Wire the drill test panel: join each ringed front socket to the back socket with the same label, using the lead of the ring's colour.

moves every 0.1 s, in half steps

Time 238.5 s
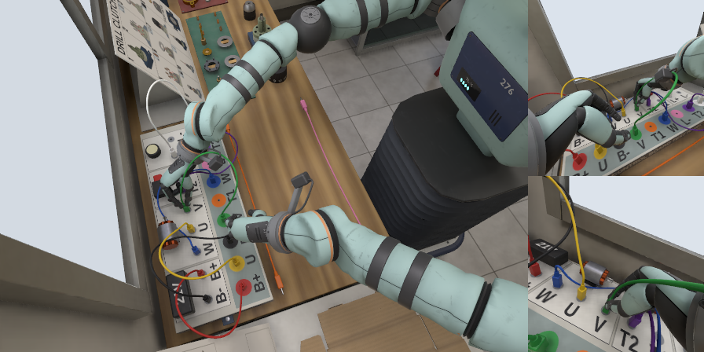C563 R451669321511590458404499473000t512533604i515546605m506537553e521618396 L486647305480581556595503530011t513477604i513444605m505464563e579591253

R505506504t501501498i500499498m500499506
Rt500491500i498508500m500499507
Rt500489500i497509500m500500505
Rt499489501i498509501m500500505
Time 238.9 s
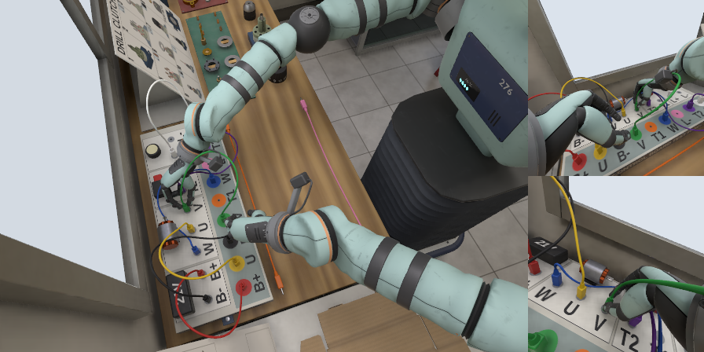C563 R450670321512590458404500473005t513527604i514553605m506536559e521618397 L486647305481581556595502530011t513477604i513444605m505464563e579591253

Rt500495500i498505500
Rt500499500i499501500
Rt500501500
R505494504i500499500
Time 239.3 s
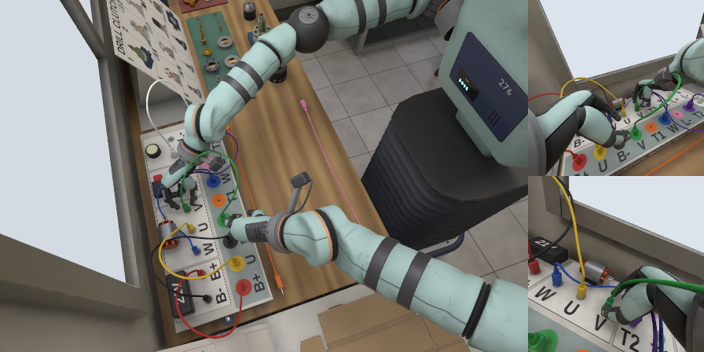C563 R451670321511590458404500473012t513522604i513557605m506536563e521618397 L486647305480581556595503530011t513477604i513444605m505464563e579591252

R505492504i500499500
R507492504
R507490504
R505490506503500505500
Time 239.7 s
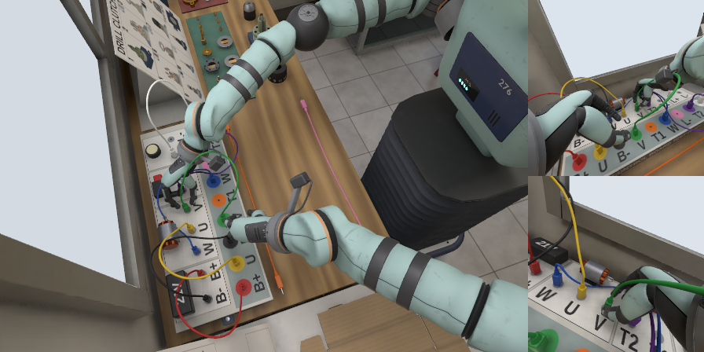C563 R451669321511590458404500473011t513523604i513556605m506536563e521617398 L486647305481581556595503530011t513477604i513444605m505464563e579591253

R499490508505500510500
R494486513509502518500e498480499
R489482515513502525500e498470499
R485476514511502531500
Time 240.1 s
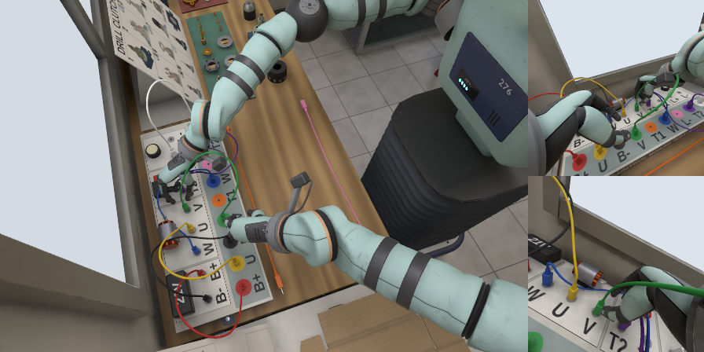C563 R448667323499593464404489474011t513523604i513556605m506536563e520611399 L486647305481581556595503530011t513477604i513444605m505464563e579591252

R482472509506504533500
R482470505502504534500
R482470505502502534500
R482478505500502534500
